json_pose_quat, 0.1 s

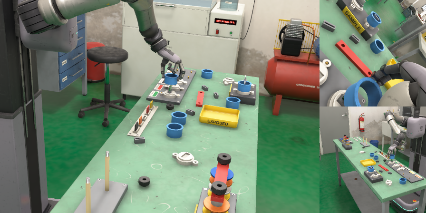R 464 115 92, 0 0 -100, 99 -12 0, 44, tips 12 11 104, 20 67 105, 5 67 105, -8 36 47. Base. Camera 552 -1277 576, -8 91 -40, 99 12 6
{"arm": {"position": [0.464, 0.115, 0.092], "rotation": [0.001, -0.749, -0.662, 0.001], "gripper": 0.044, "thumb": [0.012, 0.011, 0.104], "index": [0.020, 0.067, 0.105], "middle": [0.005, 0.067, 0.105], "ring": [-0.008, 0.036, 0.047]}, "base": [0.000, 0.000, 0.000]}

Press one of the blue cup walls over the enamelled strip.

{"arm": {"position": [0.464, 0.114, 0.092], "gripper": 0.029, "thumb": [0.013, 0.028, 0.102], "index": [0.019, 0.058, 0.104], "middle": [0.005, 0.058, 0.103], "ring": [-0.008, 0.035, 0.047]}}
